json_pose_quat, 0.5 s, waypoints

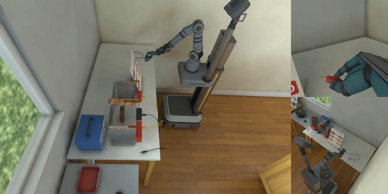R 511 23 942, 50 63 -60, 79 -62 1, 2, tips 13 30 104, 14 51 106, 6 38 53. Base. Camera 590 1310 1906, -5 -65 -76, -100 0 7
{"arm": {"position": [0.511, 0.023, 0.942], "rotation": [0.193, -0.804, -0.392, -0.403], "gripper": 0.002, "thumb": [0.013, 0.030, 0.104], "index": [0.014, 0.051, 0.106], "middle": [0.006, 0.038, 0.053]}, "base": [0.000, 0.000, 0.000]}

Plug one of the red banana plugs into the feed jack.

{"arm": {"position": [0.513, 0.022, 0.941], "rotation": [0.193, -0.804, -0.392, -0.402], "gripper": 0.000, "thumb": [0.014, 0.043, 0.100], "index": [0.015, 0.038, 0.101]}, "base": [-0.034, 0.008, -0.002]}
